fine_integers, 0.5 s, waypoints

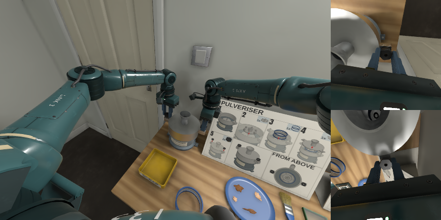R 558 15 159, 1 1 -100, 100 -8 1, 28. L 578 215 158, 1 0 -100, 25 97 0, 28. Base. Camera 110 33 563, 74 30 -60, 38 -92 0
55770,1535,15872,-23114,-21239,-171,2834,57844,21451,15842,3990,31088,-41,2840,0,0,0

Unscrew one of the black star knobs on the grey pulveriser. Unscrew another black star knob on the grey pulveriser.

55755,1531,15886,-9811,-29845,-234,0,57909,21578,15840,-11695,29169,-24,43,-19,0,1
